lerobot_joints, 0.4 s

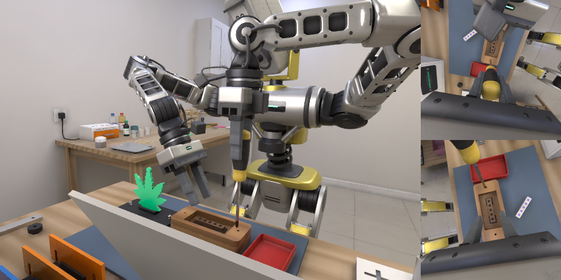R joints 113 30 -122 103 -53 42 -40, 427 -18 95, -2 50 -87, 100 4 0, 38. L joints 125 23 -111 96 122 -83 157, 421 71 209, -1 0 -100, -100 -5 1, 29. Torso joints 295. Base. Camera 839 275 314, -82 -54 -18, -55 83 3
{"right_j1.pos": 112.8, "right_j2.pos": 29.9, "right_j3.pos": -121.6, "right_j4.pos": 103.2, "right_j5.pos": -53.4, "right_j6.pos": 42.2, "right_j7.pos": -40.2, "right_grip.pos": 35, "left_j1.pos": 125.2, "left_j2.pos": 23.2, "left_j3.pos": -110.8, "left_j4.pos": 95.6, "left_j5.pos": 122.1, "left_j6.pos": -82.8, "left_j7.pos": 157.0, "left_grip.pos": 26, "t1.pos": 294.9, "forward.pos": 0.0, "left.pos": 0.0, "turn_left.pos": 0.0}

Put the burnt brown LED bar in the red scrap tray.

{"right_j1.pos": 111.5, "right_j2.pos": 25.3, "right_j3.pos": -121.2, "right_j4.pos": 101.2, "right_j5.pos": -54.1, "right_j6.pos": 39.9, "right_j7.pos": -37.5, "right_grip.pos": 35, "left_j1.pos": 125.3, "left_j2.pos": 22.8, "left_j3.pos": -112.3, "left_j4.pos": 96.1, "left_j5.pos": 122.2, "left_j6.pos": -80.9, "left_j7.pos": 156.9, "left_grip.pos": 17, "t1.pos": 293.5, "forward.pos": 0.0, "left.pos": 0.0, "turn_left.pos": 0.0}
